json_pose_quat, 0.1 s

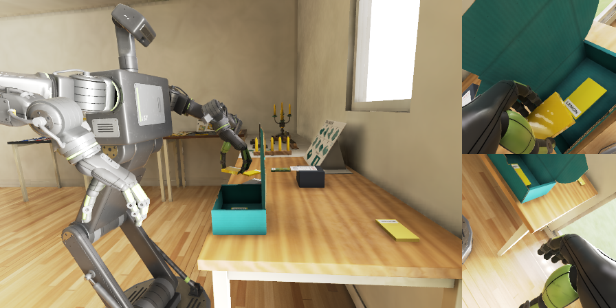R 262 -400 150, -16 -10 -98, 80 57 -19, 83, tips 15 -3 125, 21 96 126, 4 96 125, -13 96 122, -27 97 106. L 395 31 152, -16 -3 -99, -99 -1 16, 53, tips 16 -14 124, 21 -82 125, 4 -82 125, -12 -78 121, -27 -78 109. Base. Camera 647 -774 360, -30 94 -18, 95 30 -4
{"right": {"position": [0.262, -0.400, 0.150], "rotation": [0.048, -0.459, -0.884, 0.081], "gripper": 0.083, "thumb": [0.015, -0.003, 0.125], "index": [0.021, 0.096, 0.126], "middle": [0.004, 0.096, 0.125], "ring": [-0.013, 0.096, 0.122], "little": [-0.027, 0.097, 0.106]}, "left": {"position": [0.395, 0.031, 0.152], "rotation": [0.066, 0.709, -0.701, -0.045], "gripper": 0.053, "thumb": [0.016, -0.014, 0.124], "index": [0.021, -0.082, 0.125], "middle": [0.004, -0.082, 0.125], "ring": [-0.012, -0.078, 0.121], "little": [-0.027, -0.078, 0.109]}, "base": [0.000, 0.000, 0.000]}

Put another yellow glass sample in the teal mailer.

{"right": {"position": [0.262, -0.399, 0.150], "thumb": [0.015, -0.002, 0.125], "index": [0.021, 0.096, 0.125], "ring": [-0.012, 0.096, 0.122]}, "left": {"position": [0.416, -0.009, 0.138], "rotation": [0.032, 0.749, -0.661, -0.019], "gripper": 0.038, "thumb": [0.016, -0.030, 0.122], "index": [0.021, -0.072, 0.124], "middle": [0.004, -0.076, 0.123], "ring": [-0.012, -0.077, 0.121], "little": [-0.028, -0.078, 0.109]}}
